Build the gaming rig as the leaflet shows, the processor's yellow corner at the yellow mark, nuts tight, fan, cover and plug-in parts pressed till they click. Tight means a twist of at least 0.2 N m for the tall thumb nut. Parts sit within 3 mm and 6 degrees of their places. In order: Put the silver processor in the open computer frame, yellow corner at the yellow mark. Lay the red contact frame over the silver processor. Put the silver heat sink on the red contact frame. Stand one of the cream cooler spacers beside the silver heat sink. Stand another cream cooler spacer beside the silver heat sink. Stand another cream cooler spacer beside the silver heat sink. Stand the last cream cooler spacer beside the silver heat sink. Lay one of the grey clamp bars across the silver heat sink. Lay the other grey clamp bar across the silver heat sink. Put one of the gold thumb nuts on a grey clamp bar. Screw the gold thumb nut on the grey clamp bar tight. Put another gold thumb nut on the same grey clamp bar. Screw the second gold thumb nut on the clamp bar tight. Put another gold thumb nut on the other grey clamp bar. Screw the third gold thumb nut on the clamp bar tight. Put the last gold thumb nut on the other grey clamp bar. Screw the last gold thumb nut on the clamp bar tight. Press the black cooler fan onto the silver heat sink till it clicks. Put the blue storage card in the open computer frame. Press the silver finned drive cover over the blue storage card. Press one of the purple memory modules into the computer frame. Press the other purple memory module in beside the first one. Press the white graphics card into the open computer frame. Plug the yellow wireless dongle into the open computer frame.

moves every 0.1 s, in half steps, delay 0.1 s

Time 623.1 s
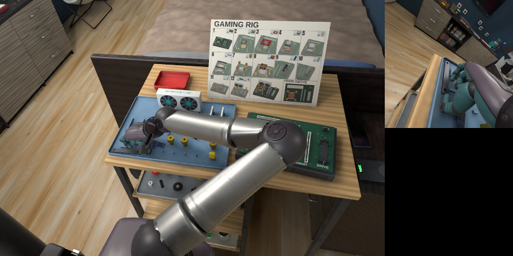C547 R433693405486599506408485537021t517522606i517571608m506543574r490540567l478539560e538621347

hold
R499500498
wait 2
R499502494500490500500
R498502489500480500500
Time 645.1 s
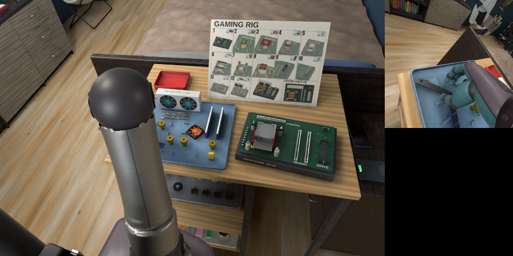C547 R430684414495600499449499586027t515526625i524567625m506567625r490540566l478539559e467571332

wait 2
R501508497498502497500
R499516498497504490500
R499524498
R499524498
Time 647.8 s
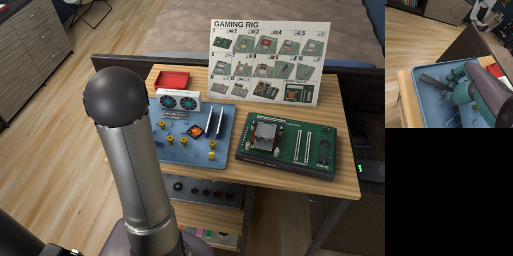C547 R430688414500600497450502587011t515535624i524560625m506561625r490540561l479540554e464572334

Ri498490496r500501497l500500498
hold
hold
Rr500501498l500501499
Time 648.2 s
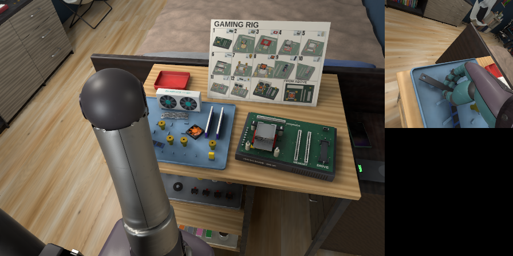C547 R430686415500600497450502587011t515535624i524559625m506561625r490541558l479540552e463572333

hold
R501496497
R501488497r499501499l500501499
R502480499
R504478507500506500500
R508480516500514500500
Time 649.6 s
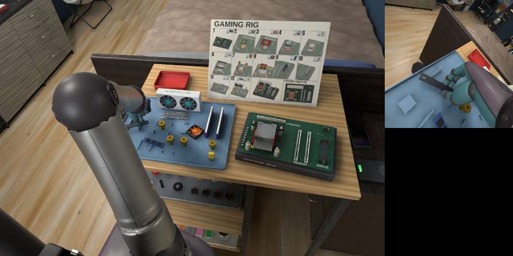C547 R435683430497600499486501599011t515535624i523559625m506561625r490542556l478542551e449575336

R517516548503536501500e420540526
R513518537504526500500
R507514519503516501500
hold
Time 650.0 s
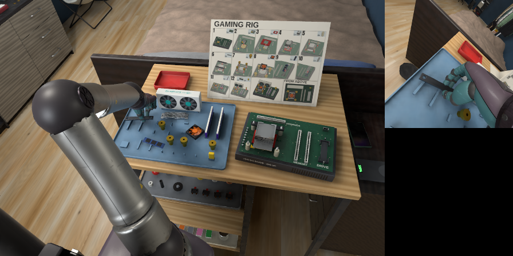C547 R438685439497600500509500600011t515535624i523559625m506561625r490542556l478542551e436581340

R503500501
hold
hold
hold
R501502497497498499500
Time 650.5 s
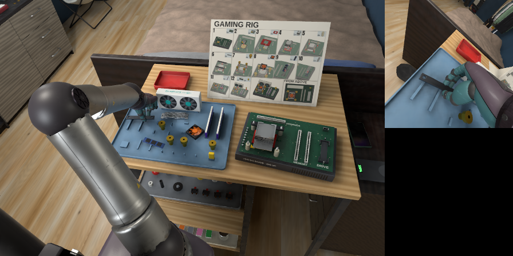C547 R438687441497600501512499599011t515535624i523559625m506561625r490542556l478542551e434582341

R502504499494498501500
R502508499
R502506499
R501504497498500501500
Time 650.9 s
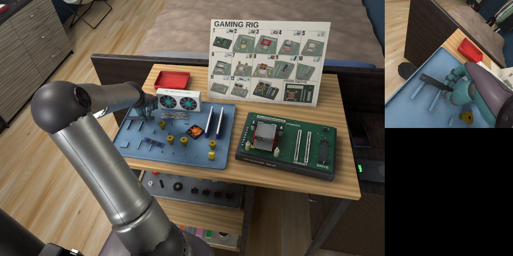C547 R439688441496600498511502599011t515535624i523559625m506561625r490542556l478542551e434583343

hold
hold
hold
Rt501519493i498490496r500501500
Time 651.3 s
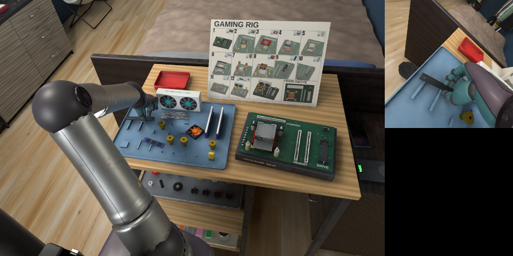C547 R438688441496600498511503599011t515535624i523559625m506561625r490542556l478542551e434583343

Rt501514495i499492497m500493497
Rt500505499i500497499m500498499r500501500
Rt500499500i500501500m500501500r500499500
Rt500497500i500503500m500503500r500499500
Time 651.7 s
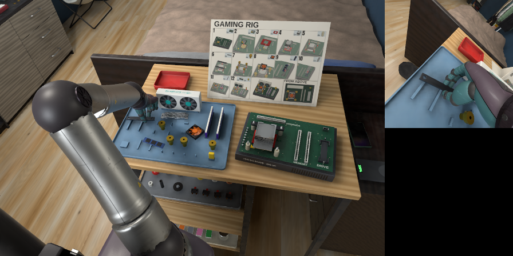C547 R438688441496600498511503599012t514534625i524560625m506562625r490543556l478542551e434583343

Rt500496500i500505500m500505500
hold
Rt500497500m500501500r500499502l500499501
Rr500497503l501498505
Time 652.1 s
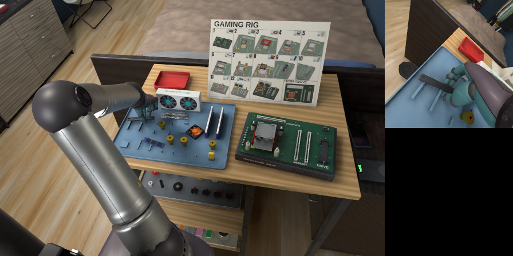C547 R438688441496600498511503599021t514530625i524565625m506567625r490542556l478542551e434583343

R502494499t501499500r500499506l500499504
R502482499l501498504
R502470499r500500503l501499504
R501472497r500500502l501499504
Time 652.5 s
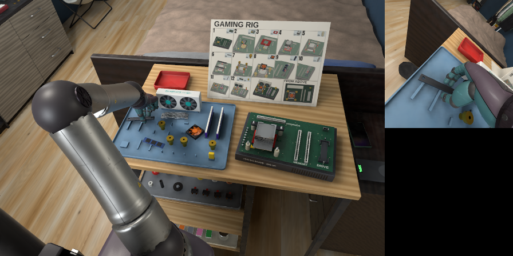C547 R438687441496600498511503599022t515528625i524565625m506566625r490540562l478539556e434583343

Rr500500502
Rr500500502
Rr500500502
Rr500500502
hold
R508496498501496497500t500498500i500502500m500502500
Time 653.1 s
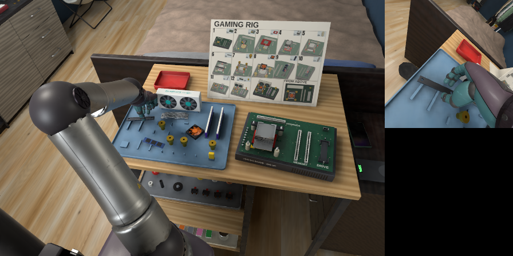C547 R438684441496600498511503599022t515528625i524565625m506566625r490540566l479539559e434582341

R518494499502492496500
R529494498504488495500
R534498498504484495500
R531500497504486495500
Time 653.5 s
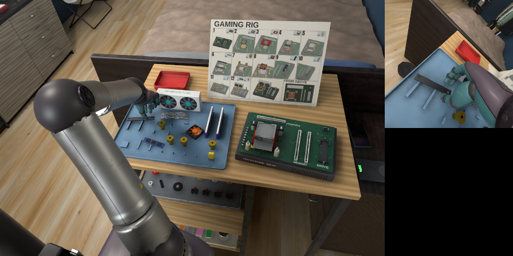C547 R441684441498600499507501600026t515527625i524567625m506568625r490540566l479539559e437581341

hold
R508498498
hold
hold
R502508499
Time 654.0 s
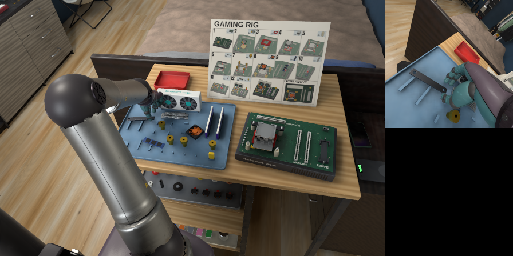C547 R444684441500600500502500600026t515526625i524567625m506568625r490540566l479539559e442579342

R502518499
R502526499
R501524497
hold
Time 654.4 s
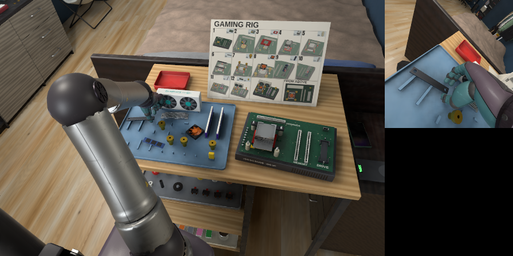C547 R445687441500600500502500600026t515526625i524567625m506568625r490540566l479539559e442580344

R501506497
hold
hold
hold
Rt500507500i500496500m500495500
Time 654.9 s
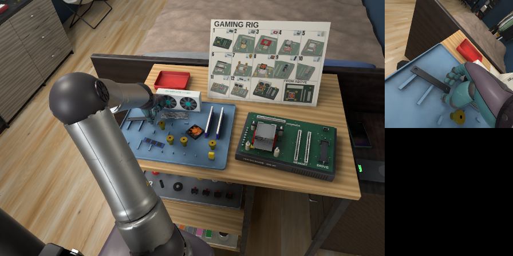C547 R444688441500600500502500600026t515526625i524567625m506568625r490540566l479539559e442581345

hold
Ri500495500m500495500
Rt500506500i500495500m500495500
Rt500505500i500495500m500495500
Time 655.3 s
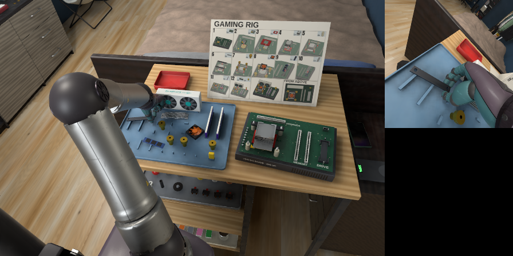C547 R444688441500600500502500600015t515533625i524562625m506563626r490540566l479539559e442581345

Rt500501499i500497500m500500499
Rt501509497i499497499m500497498r500500499
Rt501516495i499495498m499494497r500500497l500501498
Rt502521492i498492496m499491496l501500497
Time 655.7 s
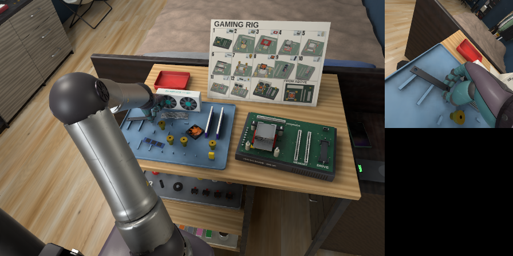C547 R445688441500600500502500600012t515534625i524561626m507562625r490540565l479539559e442581345

R501494497t502519493r500500497l501500497
R501488497i498490497m500490496r500500497l501501497
R501482497r500500497l500500498
R501480497r500500497l500500498
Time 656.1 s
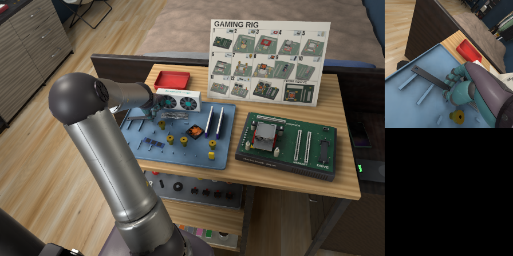C547 R445687441500600500502500600011t515536624i523561625m506561625r490540561l479540555e442580345

R501484497r500500497l500500498
hold
hold
Rr500501498l500501498
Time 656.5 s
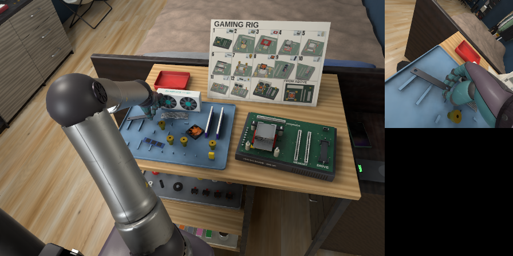C547 R444685441500600500502500600011t515535624i523561626m507561625r490540558l479540553e442580343

hold
hold
R505478497r499501499l500501499
R509454495
R522420486
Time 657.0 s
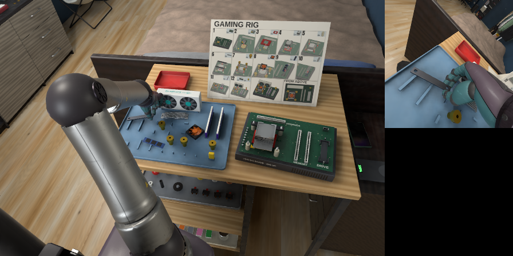C547 R445685441500600500502500600011t515535624i523561626m507561625r490541557l478541551e442580343

R538398477501502502500t501518494i499489496m499492497r500502499
R561390465501506502500t501508497i500496498m500497499
R579394457499508503500
R593406448499508503500t499494504i501500502m500500503r500497511l501498509
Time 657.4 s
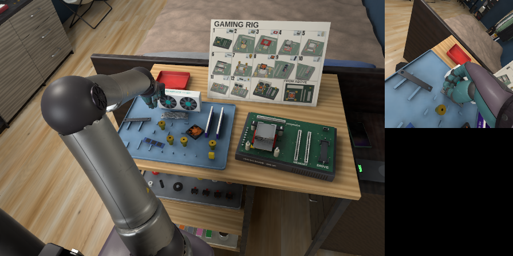C547 R450670438499600501503499600000t516547621i523555624m506554623r490543556l478541551e446575333

R604416444500510504500t499494504
R611428440500510504500t499496503i500498501m500498502
R616434436500510504500t500500501i500495500m500496500
R599450444499508503500t501506498i499496499m500497498r500501499
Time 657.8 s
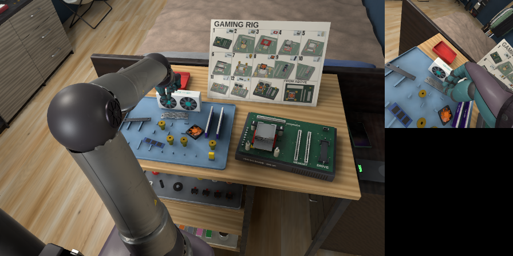C547 R466655430497600501508499600000t515542625i524555626m506554626r490540566l479539559e457569321

R564470463t501514495i498493498m500494497r500500497l500500497
R527488483500502500500t502519492i498492496m499492495r500500497
Rt501509497i499496498m500496498r500500497l501500497
Rt500503499i500499499m500499499r500500497l501501498
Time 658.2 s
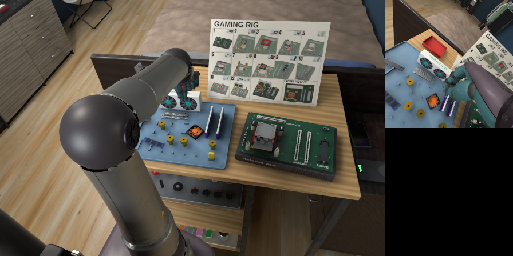C547 R479649423496600501512499599000t515545624i523552625m506551625r490540564l479539557e463568313

Rm500499500l500500498
R490496503t500500499i500501500m500501500l500500499
R475494508500498500500t500492501i500507501m500507501r500500502l500500502
R450500521499496498500t500484500i501512500m500513500l500499504
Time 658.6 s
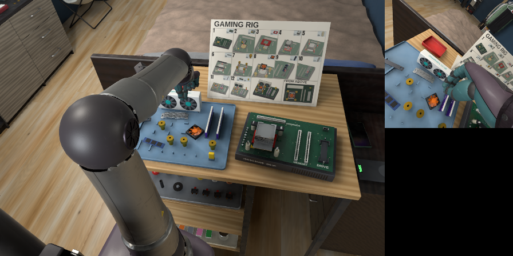C547 R478649423496600501512499599000t515544624i524553625m506552625r490540561l479540555e463568313

R427510530499494498500t500484501i500513500m500513500r500500502
R408526542500492496500t500489500m500509500r500500502l500500502
R399538545501492497500r500500502l500500501
R398552544501492497500i500501500r500500502
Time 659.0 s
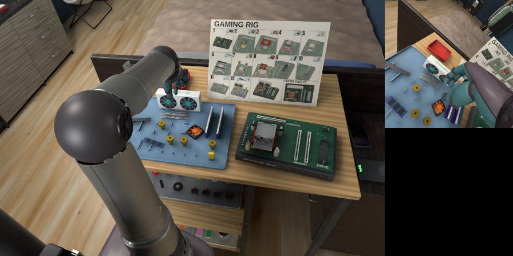C547 R468650428497600501509500600023t515528625i524566625m506566625r490540564l478539559e459568317

R403564540499492498500
R412578537499494498500
R423588535501494497500
R438598526
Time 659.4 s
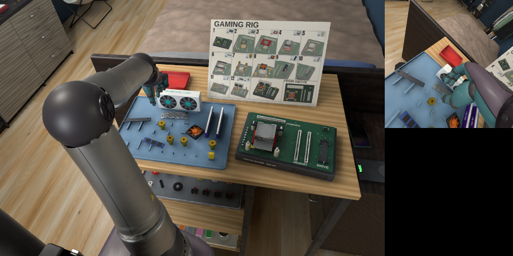C547 R451660435499600500504500600026t515527624i524567625m506567625r490540566l478539559e450572327

R455602518502496499500
R473592509500498500500
R486574504
R496546500
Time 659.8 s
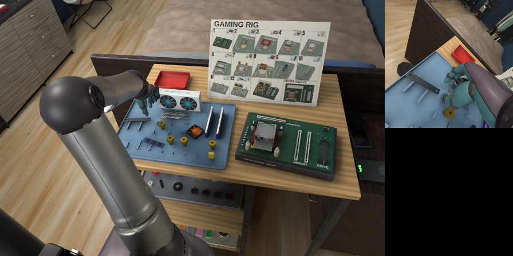C547 R442677439500600500502500600026t515527624i524567625m506567625r490540566l478539559e443577338

R499524498
hold
R501500497
hold
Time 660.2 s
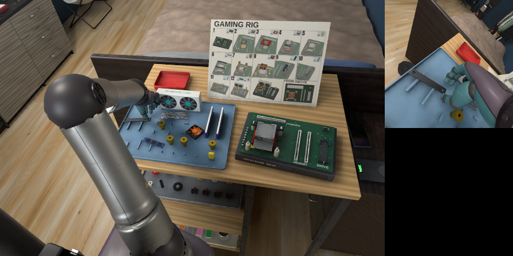C547 R442684440500600500502500600026t515527624i524567625m506567625r490540566l478539559e442579341

hold
R501508497
R498518497
R498524497
R498522497
R501514497
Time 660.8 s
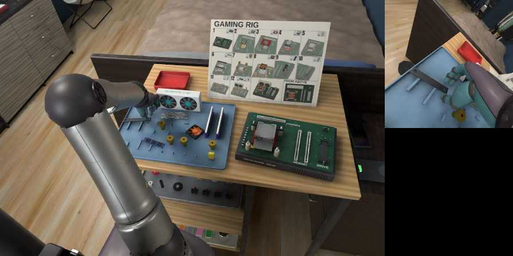C547 R441686439500600500502500600026t515527624i524567625m506567625r490540566l478539559e442579342

hold
hold
hold
Rt500505500i500495500m500495500
hold
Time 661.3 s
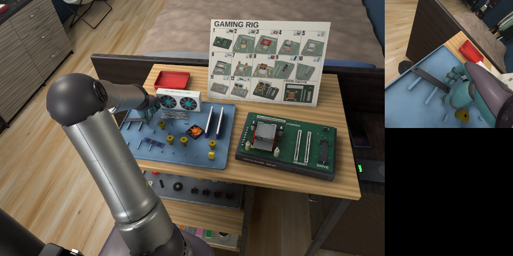C547 R441688439500600500502500600026t515527624i524567625m506567625r490540566l478539559e442580343

Rt500505500i500495500m500495500
Rt500504500i500495500m500495500
Rt500504500i500495500m500495500
Rt500499500i500495500m500495500
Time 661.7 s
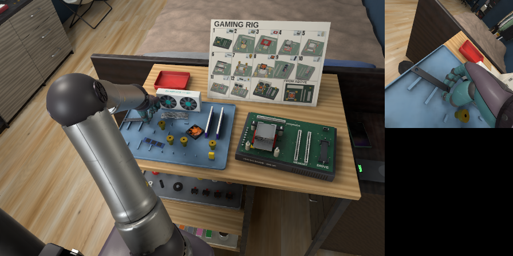C547 R441688439500600500502500600015t515532624i524562625m506562626r490540566l478539559e442580343

Rt500505498i499498499m500498499
Rt501513496i499496498m500496497r500501498l501501498
Rt502521493i498494497m499494496r500500497
Ri498492497m499493496r500500497l501501497
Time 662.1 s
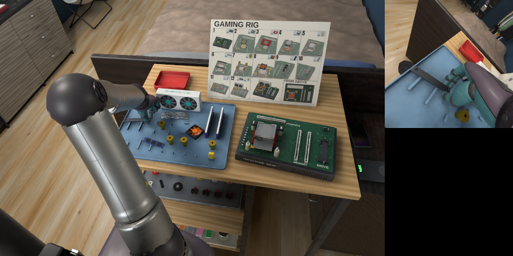C547 R441688439500600500502500600012t515532624i524560625m506560625r490540565l478539559e442580343

Rm499491496r500500497
R502492499i499491497r500500497l500500498
R502488499t501517494r500500497l500500498
R502482499r500500497l500500498
